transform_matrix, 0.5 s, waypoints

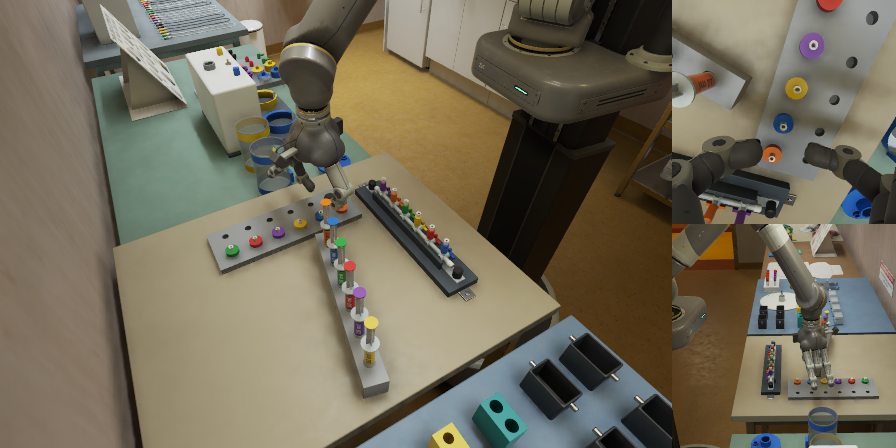R 567 44 81, 1 0 -100, 40 -92 1, 38, tips 0 -32 158, 30 122 159, 0 29 160, -30 125 156. Base. Camera 727 634 599, -22 -68 -70, -94 34 -4
matrix: 0.915 0.403 0.005 0.567 0.403 -0.915 -0.004 0.044 0.003 0.006 -1.000 0.081; gripper: 0.038; thumb: 0.000 -0.032 0.158; index: 0.030 0.122 0.159; middle: 0.000 0.029 0.160; ring: -0.030 0.125 0.156
base: 0.000 0.000 0.000

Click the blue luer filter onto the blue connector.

matrix: 0.914 0.407 0.000 0.569 0.407 -0.914 -0.001 0.044 -0.001 0.001 -1.000 0.018; index: 0.030 0.126 0.155; middle: 0.000 0.030 0.160; ring: -0.030 0.125 0.157
